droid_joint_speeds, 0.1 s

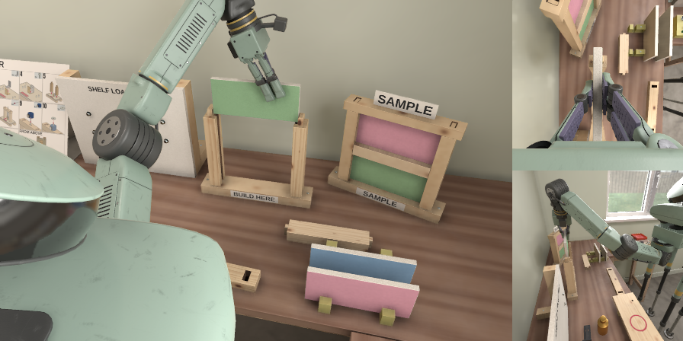R joints -15 111 56 50 71 113 46, 776 -198 317, -6 -42 -91, -99 14 0, 11. Torso joints 602. Base. Camera -24 -234 708, 79 8 -61, 9 -100 -2

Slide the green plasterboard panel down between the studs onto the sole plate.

[-0.05, -0.07, 0.00, 0.13, 0.00, -0.05, -0.04, 1.00, 0.000, 0.000, 0.000, 0.00]
